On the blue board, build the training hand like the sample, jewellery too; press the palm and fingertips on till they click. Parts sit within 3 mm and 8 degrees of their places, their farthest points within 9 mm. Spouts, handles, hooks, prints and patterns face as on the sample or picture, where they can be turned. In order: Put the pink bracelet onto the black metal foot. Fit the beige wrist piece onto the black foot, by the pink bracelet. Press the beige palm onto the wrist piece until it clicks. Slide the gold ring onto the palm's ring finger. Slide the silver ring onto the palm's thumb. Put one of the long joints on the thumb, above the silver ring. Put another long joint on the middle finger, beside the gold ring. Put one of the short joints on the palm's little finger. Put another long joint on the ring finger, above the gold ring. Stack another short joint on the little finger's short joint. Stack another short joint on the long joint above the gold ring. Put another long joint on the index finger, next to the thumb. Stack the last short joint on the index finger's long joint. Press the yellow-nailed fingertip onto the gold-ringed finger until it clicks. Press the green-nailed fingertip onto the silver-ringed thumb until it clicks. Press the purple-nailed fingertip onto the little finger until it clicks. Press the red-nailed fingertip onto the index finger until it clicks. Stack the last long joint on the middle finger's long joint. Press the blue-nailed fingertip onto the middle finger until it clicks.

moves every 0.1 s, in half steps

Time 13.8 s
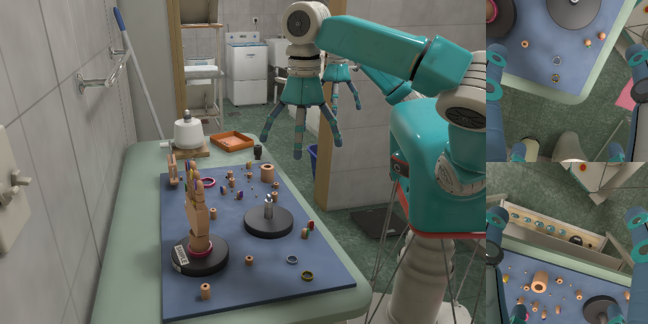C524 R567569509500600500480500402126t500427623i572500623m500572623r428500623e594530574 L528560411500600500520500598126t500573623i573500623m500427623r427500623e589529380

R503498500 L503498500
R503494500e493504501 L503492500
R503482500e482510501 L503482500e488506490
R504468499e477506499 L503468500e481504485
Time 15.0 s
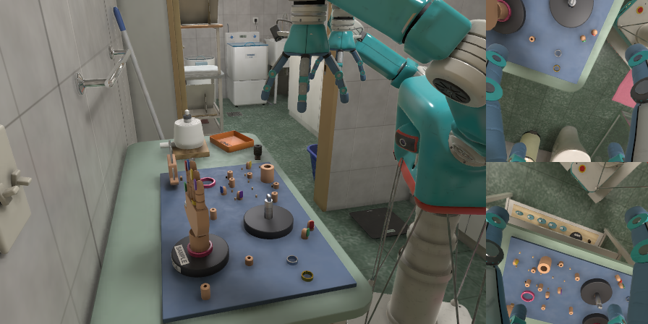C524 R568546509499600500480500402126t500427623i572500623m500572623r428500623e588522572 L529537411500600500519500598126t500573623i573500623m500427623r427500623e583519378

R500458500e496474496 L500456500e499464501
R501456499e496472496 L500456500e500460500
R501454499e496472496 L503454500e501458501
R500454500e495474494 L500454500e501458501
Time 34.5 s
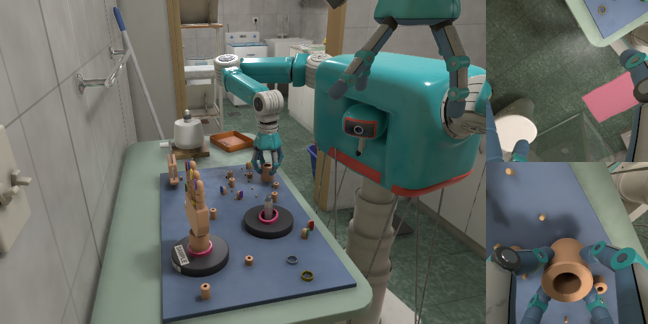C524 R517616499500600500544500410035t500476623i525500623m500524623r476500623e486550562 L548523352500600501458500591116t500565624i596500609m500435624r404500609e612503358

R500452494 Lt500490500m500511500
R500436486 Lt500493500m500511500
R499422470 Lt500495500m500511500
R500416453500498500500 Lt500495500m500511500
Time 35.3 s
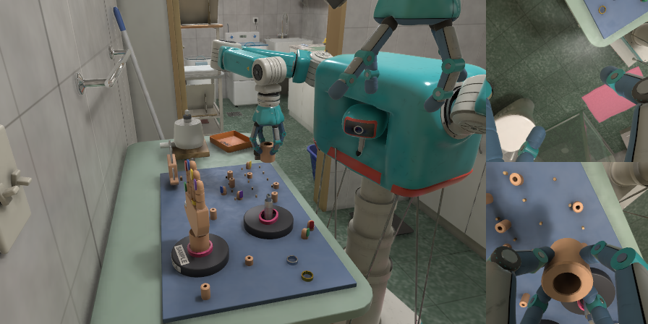C524 R516590476500600501545501411035t500476623i525500623m500524623r476500623e485535543 L548523352500600501458500591072t500547624i596500609m500461624r404500609e612503358

R499478400500498500500 Lt500492500m500512500
R499486400 Lt500491500m500506500
R497488401500498500500 Lt500488500m500506500
R496488402 Lt500487500
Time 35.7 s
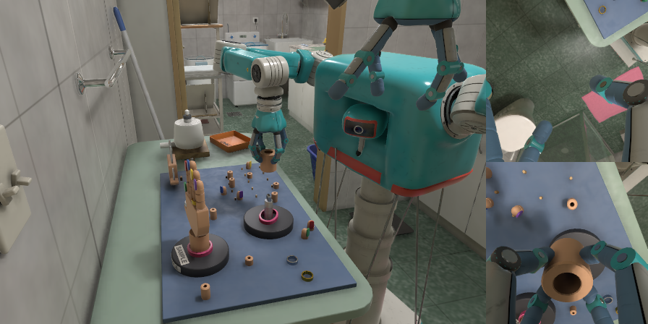C524 R515587453501600502546501411035t500476623i525500623m500524623r476500623e489534523 L548523352500600501458500591050t500534624i596500609m500470624r404500609e612503358

R497488407 Lt500494498m500511497
R500490418499498501500 Lt500481492i498500501m500529486r502500501
R499490441 Lt500498500i501500499m500499500r499500499
R500492465 Li502500498m500491503r498500498
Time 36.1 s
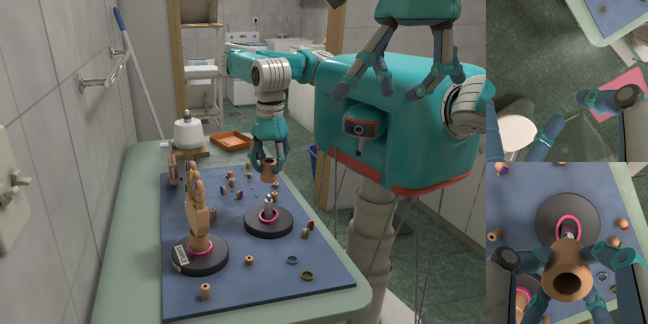C524 R514586437500600502547501412035t500476623i525500623m500524623r476500623e496534507 L548523351500600501458500591025t500523621i593500611m500484619r407500611e612503358

R499494484 L501496501i502500498r498500498
Li503500497r497500497
hold
R501498501
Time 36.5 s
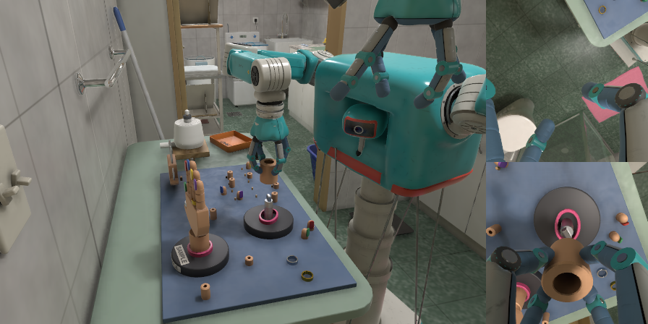C524 R514585436500600501547501412035t500476623i525500623m500524623r476500623e498534506 L548523352500600501458500591041t500527623i593500611m500473623r407500611e612503358

hold
hold
L503496503
L504494502
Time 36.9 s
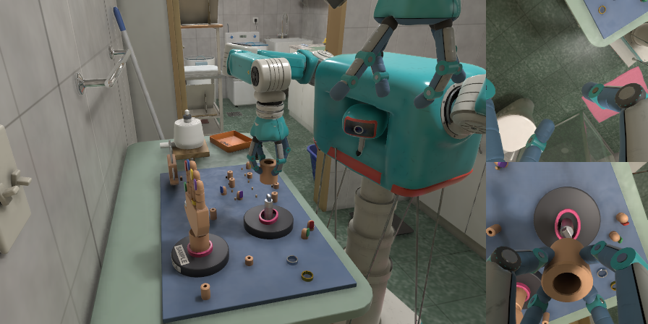C524 R514586436500600501547501412035t500476623i525500623m500524623r476500623e497534506 L548523352500600501458500591041t500528623i593500611m500473623r406500611e612503358

hold
hold
L501498501
hold
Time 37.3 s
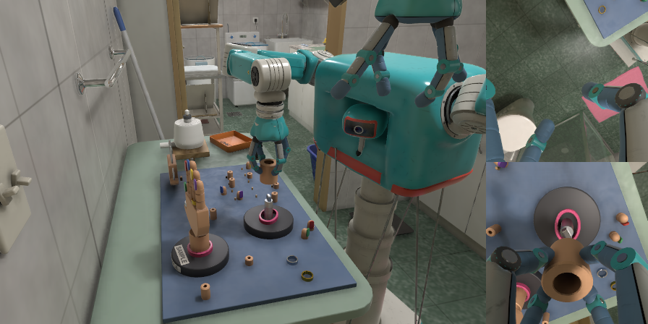C524 R514586436500600501547501412035t500476623i525500623m500524623r476500623e497534506 L548522352500600501458499591041t500528623i593500611m500473623r406500611e612503358

R501504501
R503516503
R503530506
R503542509e494520503
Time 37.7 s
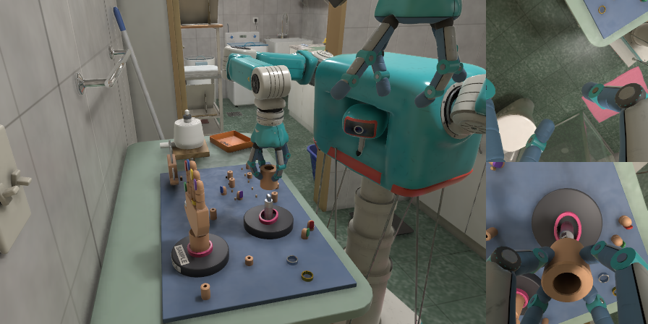C524 R514591437500600501547501412035t500476623i525500623m500524623r476500623e497536506 L548523352500600501458499591041t500528623i593500611m500473623r406500611e612503358

R501542507499500499500e493522504
R501532504e496514501
R503524503e499514499
R501524501e499518499
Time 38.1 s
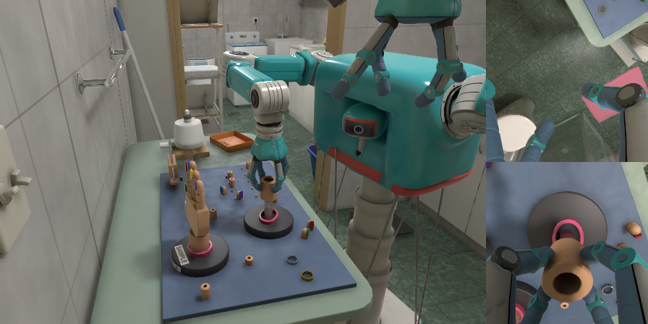C524 R515599438501600501547500412035t500476623i525500623m500524623r476500623e496540507 L548523352500600501458499591041t500528623i593500611m500473623r406500611e612503358

R503532500500500500500e500518497
R503542500e500524497
R503544500
R500542500
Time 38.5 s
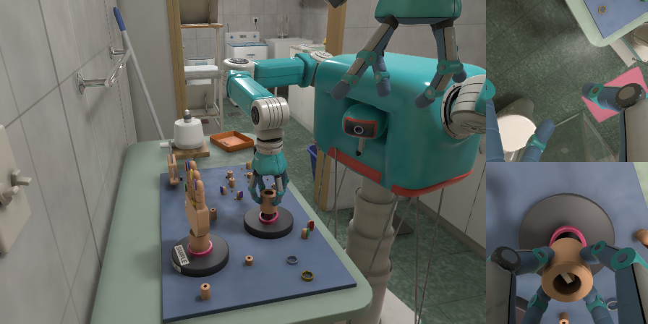C524 R515608438501600501547501412035t500476623i525500623m500524623r476500623e496545506 L548523352500600501458499591041t500528623i593500611m500473623r406500611e612503358

R500534500t500509496i487500495m500488495r513500495
R503524500t500501500i499500500m500499500r501500500
R503514500t500499500i501500500m500501500r499500500
Rt500497500i502500500m500502500r497500500
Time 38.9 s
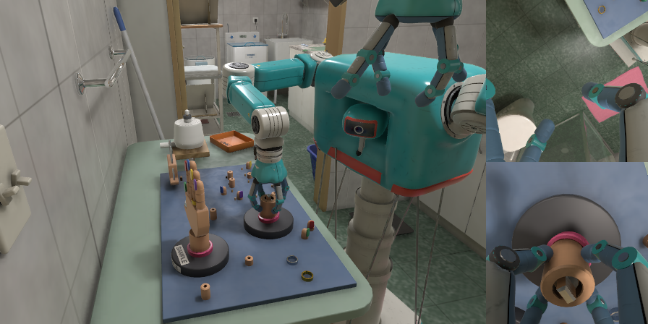C524 R515613438500600501547501412039t500473623i527500623m500526623r474500623e496549506 L548522352500600501458500591041t500528623i593500611m500473623r406500611e612503358

Rt500497500i503500500m500504500r497500500
Rt500493500i508500500m500509500r491500500
Rt500492500i508500500
Rt500495500i506500500
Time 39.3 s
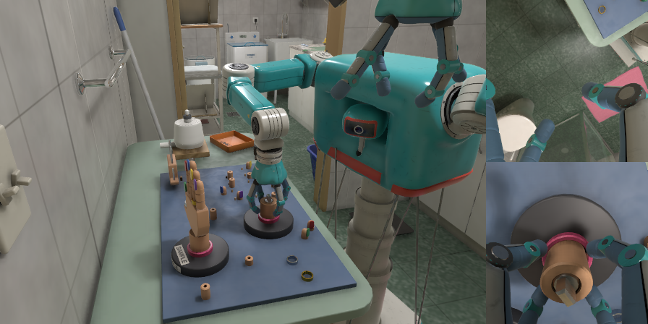C524 R515613438501600501547500412054t500466623i534500623m500533623r467500623e496549506 L548523352500600501458499591041t500528623i593500611m500473623r406500611e612503358

Rm500503500r497500500
R501486501
R501472501
R499446501
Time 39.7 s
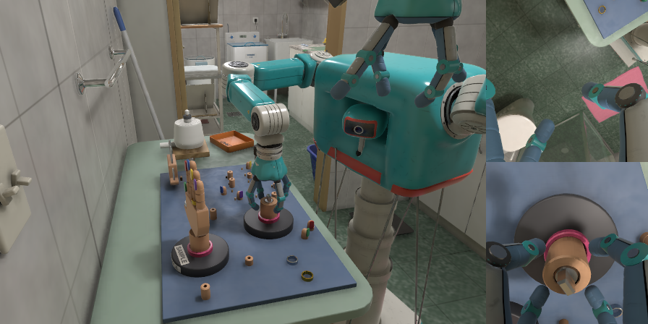C524 R515609438501600501547500412057t500465623i535500623m500535623r465500623e496548506 L548523352500600501458499591041t500528623i593500611m500473623r406500611e612503358

R497420503500502500500
R480412519500508500500
R456420541500518500500t500498500i502500500m500502500r498500500e480450546
R436436557500526500500t500496500i504500500m500504500r496500500
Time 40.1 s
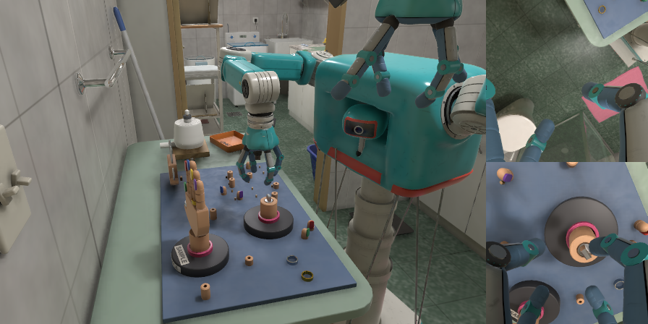C524 R508592443500600500539500408058t500464623i536500623m500536623r464500623e493538512 L548523352500600501458499591041t500528623i593500611m500473623r406500611e612503358

R424454566500530500500r496500500
R419468568500532500500
R417476570500534500500
R419482571500534500500
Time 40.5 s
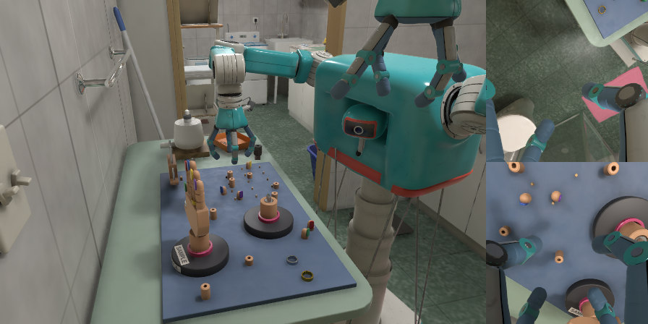C524 R490585459501600500515500401064t500461623i539500623m500539623r461500623e488534529 L548523352500600501458499591041t500528623i593500611m500473623r406500611e611503358

R419488571501532501500
R416490571501534501500e492492565
R416490571500534500500
R417492572500534500500
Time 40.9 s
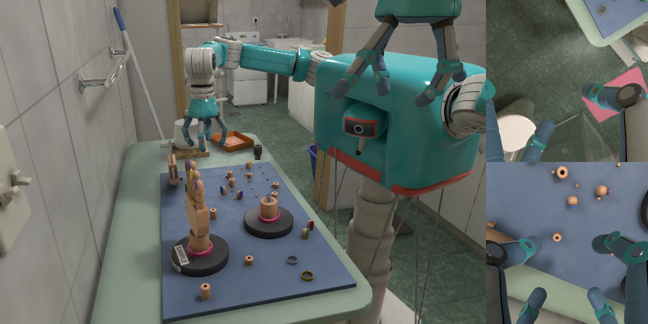C524 R471584475501600500489500401064t500461623i539500623m500539623r461500623e486533544 L548523352500600501458499591041t500528623i593500611m500473623r406500611e612502358

R419494571500534500500
R417494570499532501500
R416494571499532501500
R419496568501532501500
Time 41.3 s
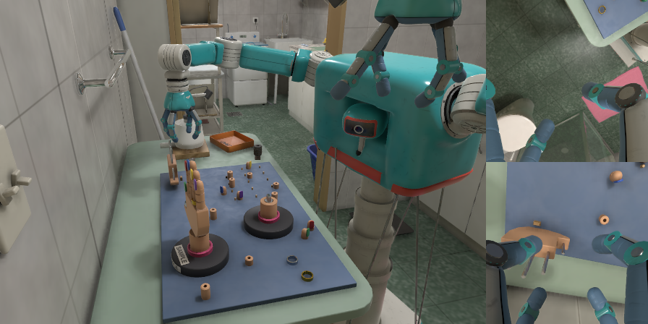C524 R452583490501600499464499407064t500461623i539500623m500539623r461500623e486534554 L548523352500600501458499591041t500528623i593500611m500473623r406500611e612502358

R426502564501530501500e502500520
R443506548500524500500e501500510
R465508530500514500500
R484506515501506501500
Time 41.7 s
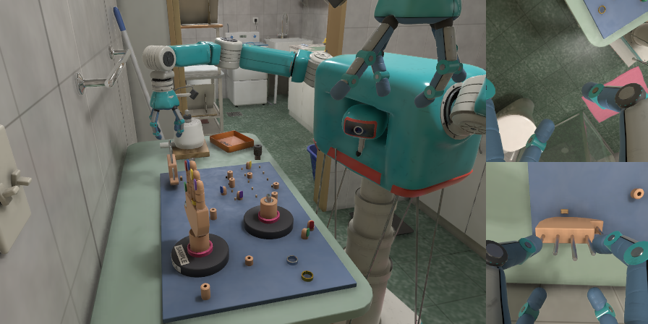C524 R441585500501600500451500413064t500461623i539500623m500539623r461500623e486535557 L548523352500600501458500591041t500528623i594500611m500473623r406500611e611503358

hold
R501498501499502501500
hold
R503496500500500500500t500501500i498500500m500498500r502500500
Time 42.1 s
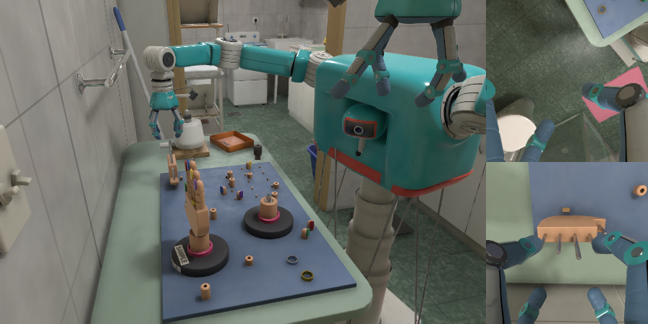C524 R441586500500600499450500414064t500461623i539500623m500539623r461500623e486535557 L548522352500600501458500591041t500528623i593500611m500473623r406500611e611503358

R501502499t500505499i493500499m500493499r507500499
R503514500t500501500i499500500m500499500r501500500
R504532502t500501500i499500500r500500501
R506546500i501500501m500502501r498500501
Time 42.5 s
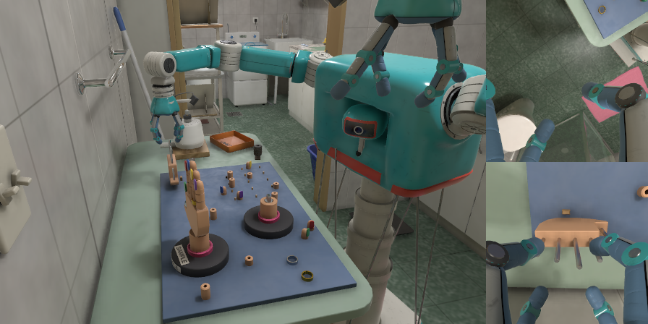C524 R441591500500600500450500413060t500463623i536500623m500536623r463500623e486537557 L548523352500600501458500591041t500528623i594500611m500473623r406500611e611503358

R506552500r499500500
R503546500
R503540500
R503534500
